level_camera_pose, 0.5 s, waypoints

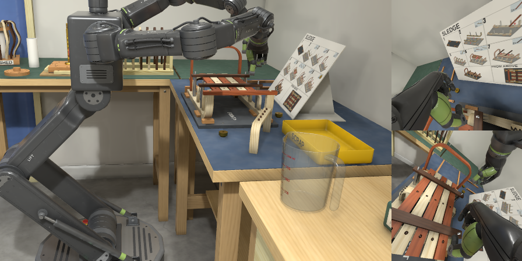R 203 276 1420, 2 100 0, 8 0 100, 21, tips 16 22 106, 17 71 107, 6 44 73, -10 40 65, -21 39 59. L 232 235 1622, 1 100 1, -71 1 -71, 21, tips 16 -21 106, 17 -71 107, 6 -44 73, -10 -40 65, -21 -39 59. Base. Camera 1264, 1 33 95, 100 -4 0
R551569605502600500508500600021t500500500i500500500m500500500r500500500l500500500 L558559656501600501429501429021t500500500i500500500m500500500r500500500l500500500 B500500500

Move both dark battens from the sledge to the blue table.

R536572603500600500487500599020m500500501 L537563645500600500486500401021t501499500i500499501m500500501r500500501l500500501
